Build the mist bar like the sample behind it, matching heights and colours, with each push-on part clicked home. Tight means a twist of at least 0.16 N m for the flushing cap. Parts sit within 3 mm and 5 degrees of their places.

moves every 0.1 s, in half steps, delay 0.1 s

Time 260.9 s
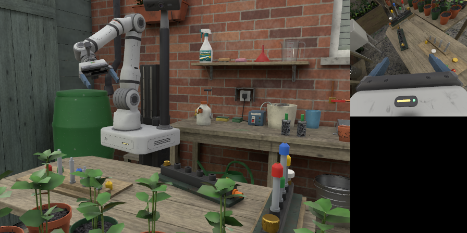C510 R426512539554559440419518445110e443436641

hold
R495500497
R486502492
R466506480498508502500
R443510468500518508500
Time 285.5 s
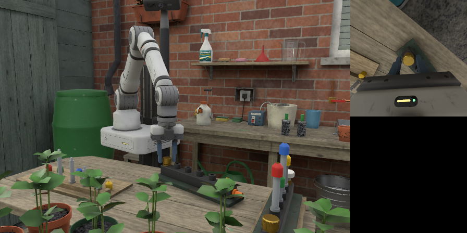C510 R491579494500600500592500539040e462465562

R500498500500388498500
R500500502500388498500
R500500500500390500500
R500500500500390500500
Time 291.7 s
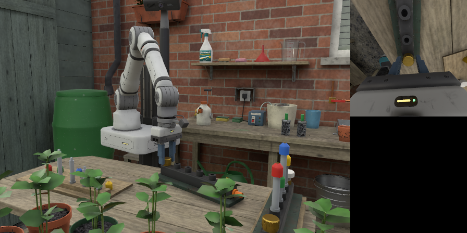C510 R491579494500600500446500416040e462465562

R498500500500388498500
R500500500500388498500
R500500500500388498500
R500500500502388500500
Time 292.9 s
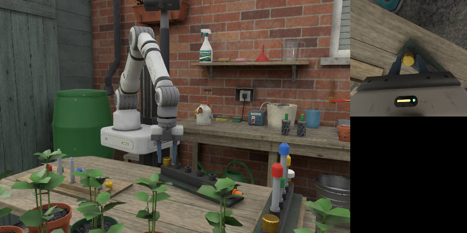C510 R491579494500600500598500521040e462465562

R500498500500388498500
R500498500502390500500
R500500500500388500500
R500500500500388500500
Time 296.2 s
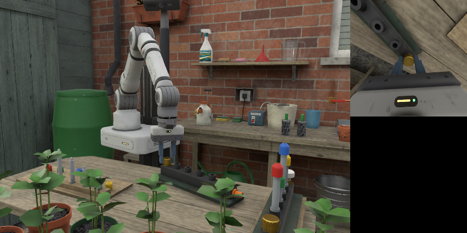C510 R491579494500600500402500480030e462465562

R500500500498586500500
R500500500498610500500
R500502500498612502500
R500502500500612502500
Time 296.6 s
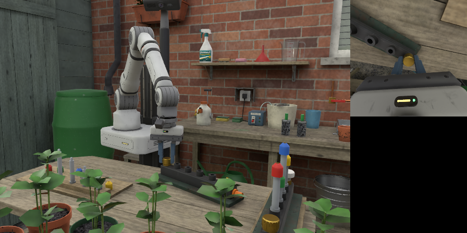C510 R491579494500600500407500536030e462465562

R500502500500612502500
R500502500500612502500
R502504500500612502500
R502504500500612502500
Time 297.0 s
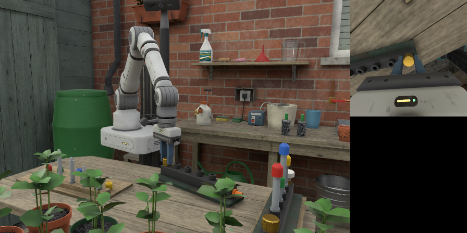C510 R491579494500600500460500591030e462465562

R502504500500612502500
R502504498500612502500
R502504498500612502500
R502504498500612502500
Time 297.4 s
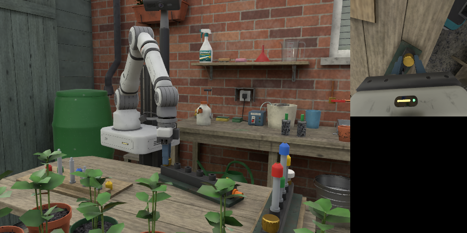C510 R491579494500600500536500593030e462465562

R502504498500612502500
R502504498500612502500
R502504498500612502500
R501504496498612502500
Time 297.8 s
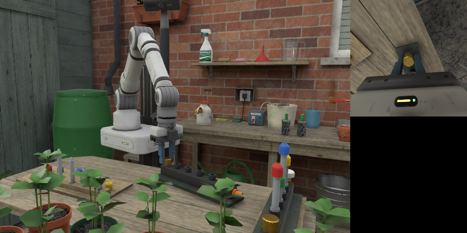C510 R491579494500600501591500541030e462465562

R501504496498610502500
R499504496498610502500
R499504496498612502500
R499504496499612504500
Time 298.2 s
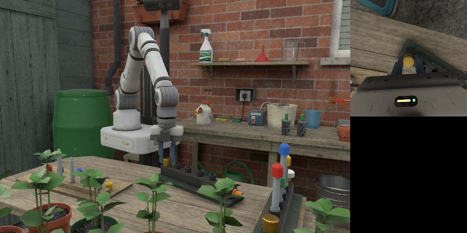C510 R491579494501600500594499465030e462465562

R499504496501612504500
R499504496500612502500
R497504496500612502500
R498504498500612502500
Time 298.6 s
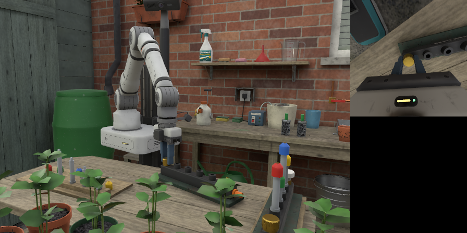C510 R491580494501600500542500409030e462465562

R498504498500612502500
R498504498500612502500
R498504498501612504500
R498504498501612504500
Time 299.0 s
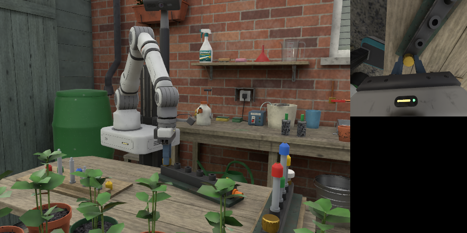C510 R491580494501600500466500406030e462465562

R498504498500604502500
R498504500500568500500
R498504500500528502500
R498502500500506502500
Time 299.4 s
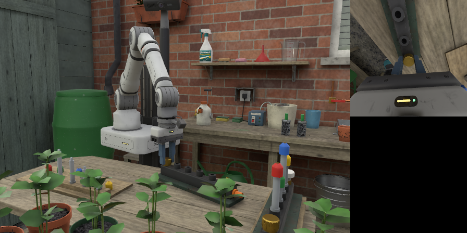C510 R491580494500600500419500441030e462465562

hold
hold
R498502500500498500510
R498500500500492500500
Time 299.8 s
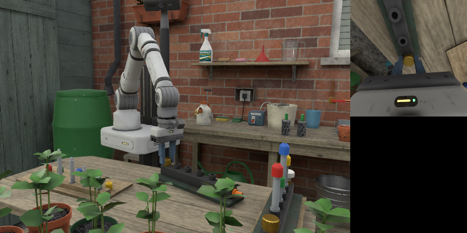C510 R491580494500600500419500442030e462465562

R498500500500456500500
R500498500500416500500
R500498500500392500500
R500498500500388500500
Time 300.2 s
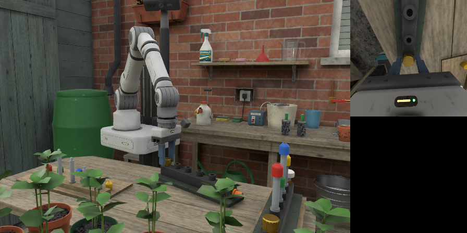C510 R491580494500600500455500411040e462465562

R500500500500388500500
R500500500502388498500
R500500500502388498500
R500500500502390500500
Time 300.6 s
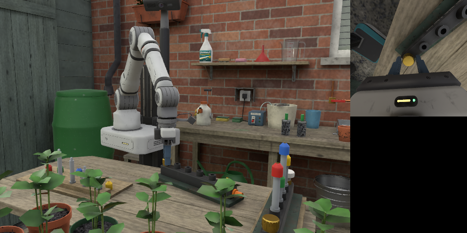C510 R491580494500600500531500405040e462465562

R500500500500388500500
R502500500500388498500
R500500500500388498500
R500500500500388500500
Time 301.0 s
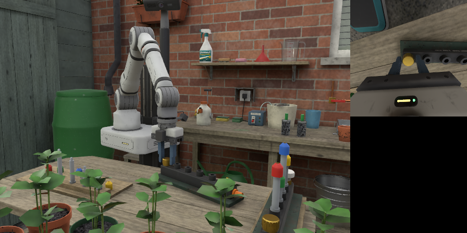C510 R491580494500600500589500454040e462465562

R500500500500388500500
R500500500502388500500
R498500500502388500500
R500500500502388498500
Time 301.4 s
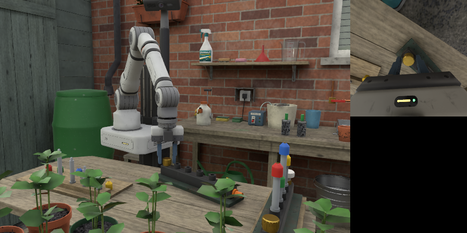C510 R491580494500600500595500530040e462465562

R500498500500388498500
R500498500500388498500
R500500500500388500500
R500500500500390500500
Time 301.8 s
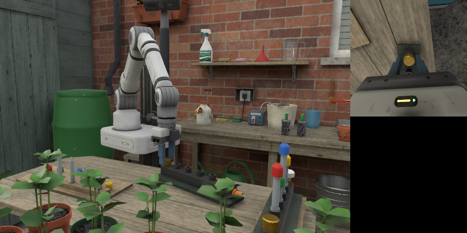C510 R491580494500600500546500589040e462465562

R500500500500388500500
R500498502500388498500
R500500502502388498500
R500500500502388500500
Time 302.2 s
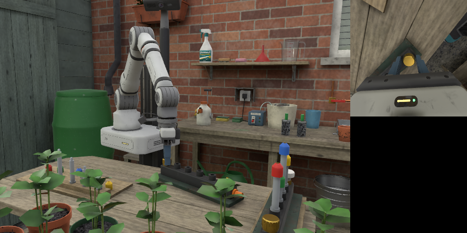C510 R491580494500600500471500596040e462465562

R500500500500388500500
R500500500500388498500
R500500500500388498500
R500500500500388500500
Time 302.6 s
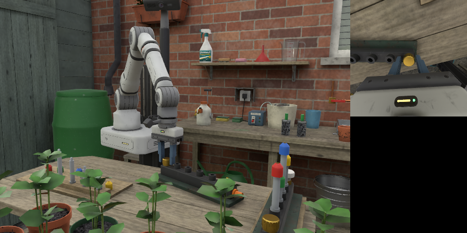C510 R491580494500600500412500547040e462465562

R500500500500388500500
R500498500500396498500
R498498500502432498500
R500500500500472500500
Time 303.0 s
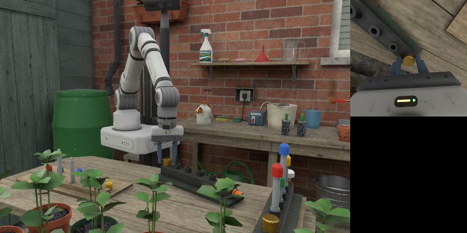C510 R491579494500600500402500482040e462465562

hold
R500500500500500500484
hold
hold
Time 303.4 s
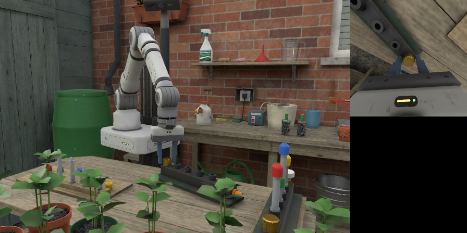C510 R491580494500600500402500479036e462465562

hold
R500500500
hold
hold
R500500500500500500490
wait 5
R500500500500540500500
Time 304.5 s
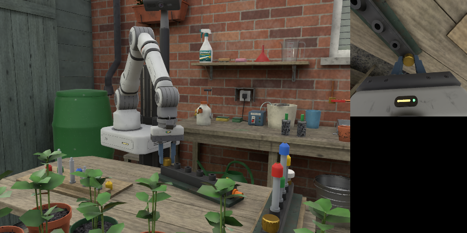C510 R491580494500600500402500480030e462465562

R500500500500578502500
R500502500500598502500
R500502500498600502500
R500502500498600502500
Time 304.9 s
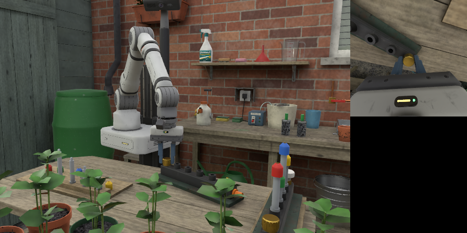C510 R491580494500600500405500530030e462465562

R500502500500600502500
R500504500500600502500
R500504500500602502500
R502504500500602502500
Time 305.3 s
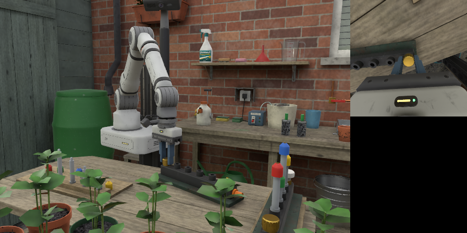C510 R491580494500600500446500584030e462465562

R502504500500596502500
R502504500500564502500
hold
hold
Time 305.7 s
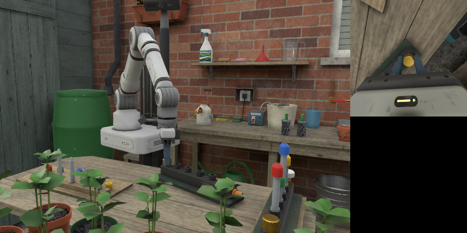C510 R491580494499600500495500600030e462465562

hold
R500502498500506500513
R500500498
hold
hold
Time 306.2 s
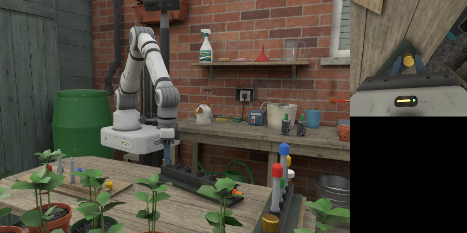C510 R491580494499600500497500600041e462465562

hold
hold
hold
R500490500
R500478500
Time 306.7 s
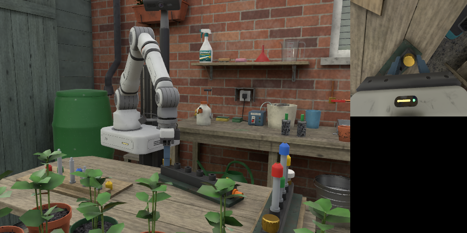C510 R491579494499600500498500600043e462465562

R496462501500498500500
R487454498498496500500
R467460496495492507500
R444474492490486514503
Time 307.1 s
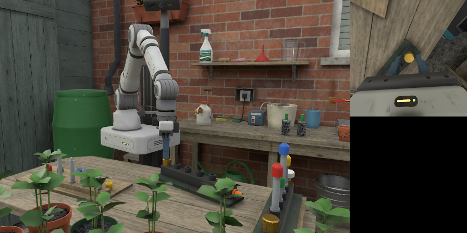C510 R488572494498600498495502600043e460461565

R422488488484476521500
R412496486480468524505
R410500487479464528500
R412500486479464530500
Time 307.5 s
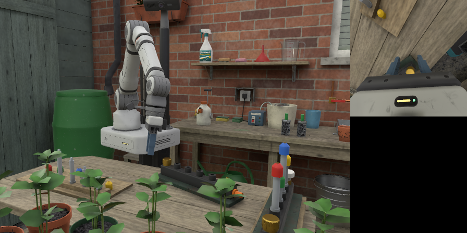C510 R471570491484597484475512596048e455456569

R416500487480464532500
R418498487480464532503
R422498486480462532500
R422498484482462532500
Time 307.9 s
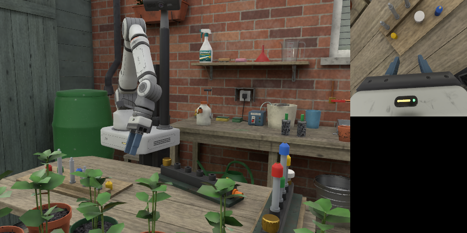C510 R455570488470588464448516584051e452453572

R418496485484462534500
R414496486484462536503
R410496485484462536500
R408498485484466536500
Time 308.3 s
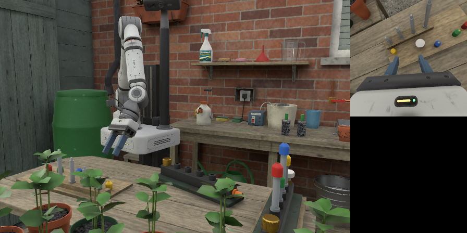C510 R437570485462575446425509566054e447452572

R418506487489472529500
R435516490492480522500
R458528494
R479536498
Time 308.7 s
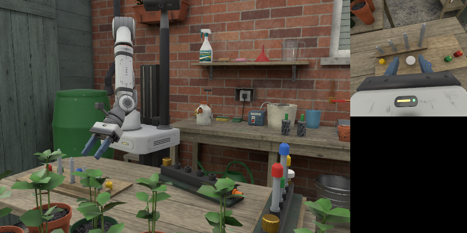C510 R424573483459566436416500554054e441455568

R494532499
R498522500
R500510500
R500504500
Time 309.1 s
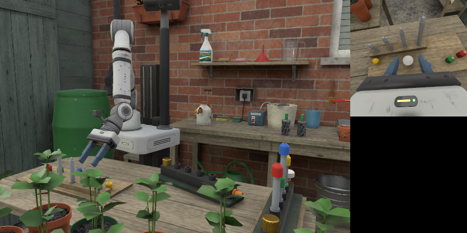C510 R423578483459565436416500554054e441458564

hold
R500500500
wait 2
R499506496
R497516493
R495530487500498502500
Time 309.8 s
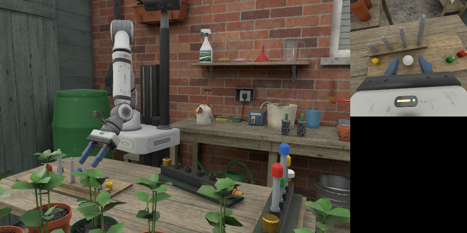C510 R423579483459565436416500554054e441459563

R495538485
R495538487
R499532492
R499522496
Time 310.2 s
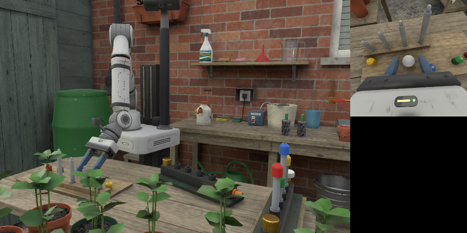C510 R422586480459565436415499553054e441464557

R500512498
R500506500
hold
hold
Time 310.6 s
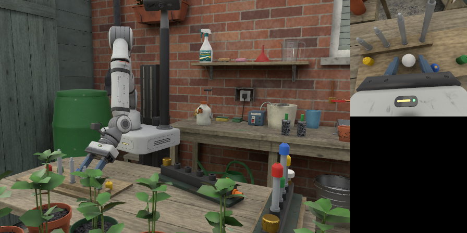C510 R422588479459565436415499553054e442466555

R500500500500500500460
R500500500500500500460
R500500500500500500460
R500498500500500500460
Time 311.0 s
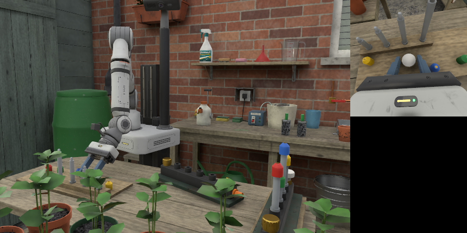C510 R422589479459565436415499553037e442466555

R500498500500500500463
hold
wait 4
R500490502
R500478502
